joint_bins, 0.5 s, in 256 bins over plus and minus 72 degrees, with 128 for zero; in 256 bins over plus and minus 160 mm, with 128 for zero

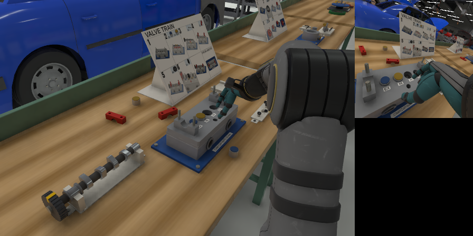R joints 51 21 -11 96 55 38 -40, 403 -389 987, 34 25 -91, 64 -77 3, 28, tips 13 12 104, 13 68 105, 5 37 63. Torso joints 505. Base. Camera 81 190 1388, 53 -64 -56, -76 -65 3

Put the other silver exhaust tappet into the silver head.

134 116 127 153 147 111 119 91 128 128 128 128 128 128 128 128 128 128 128 128 128
